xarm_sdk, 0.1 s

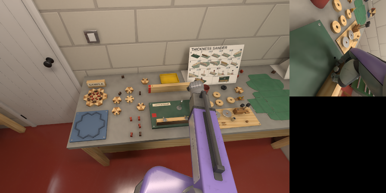R 552 12 46, -47 9 -88, 35 -89 -28, 11, tips 15 26 122, 16 69 123, 6 34 83, -8 30 75, -17 32 66. Base. Camera 27 196 829, 57 20 -80, 33 -94 0
arm.set_servo_cartesian([552.4, 12.5, 46.4, -162.1, 23.1, 28.8])
arm.set_gripper_position(97)
arm.move_thumb(15.2, 26.4, 121.6)
arm.move_index(16.2, 69.5, 123.2)
arm.move_middle(6.3, 34.5, 82.9)
arm.move_ring(-8.2, 30.3, 75.0)
arm.move_little(-17.3, 31.5, 65.6)
base.move(0.0, 0.0, 0.0)

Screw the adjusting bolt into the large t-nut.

arm.set_servo_cartesian([552.5, 10.8, 47.2, -155.5, 22.2, 31.4])
arm.set_gripper_position(196)
arm.move_thumb(15.2, 22.0, 121.5)
arm.move_index(14.1, 81.5, 121.6)
arm.move_middle(6.3, 36.2, 86.0)
arm.move_ring(-8.2, 31.4, 77.3)
arm.move_little(-17.2, 31.2, 68.9)
base.move(-0.1, 0.1, 0.0)
